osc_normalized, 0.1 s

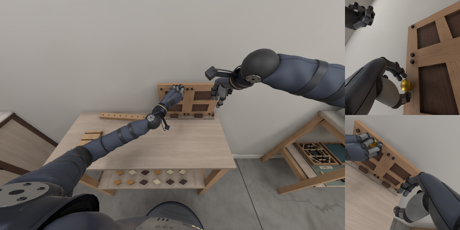R 532 -86 302, 1 0 -100, 98 22 1, 32, tips 15 24 124, 24 70 125, 6 70 126, -10 40 66, -22 39 60. L 645 114 253, 98 21 -1, -19 88 -44, 33, tips 15 -23 124, 23 -71 125, 6 -71 125, -10 -40 66, -22 -40 60. Base. Head 12 47. Camera 128 17 618, 67 14 -73, 21 -98 0

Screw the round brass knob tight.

[0.000, 0.000, 0.000, 0.000, 0.000, 0.000, 0.34, 0.000, 0.000, 0.000, 0.000, 0.000, 0.000, 0.000, 0.000, 0.000, 0.000, 0.000, 0.000, 0.000, 0.000, 0.000, 0.004, 0.005, -0.008, -0.209, -0.039, 0.005, 0.30, 0.000, 0.000, 0.000, 0.000, 0.000, 0.000, 0.000, 0.000, 0.000, 0.000, 0.000, 0.000, 0.000, 0.000, 0.000, 0.000, 0.000, 0.000, 0.000, 0.000]
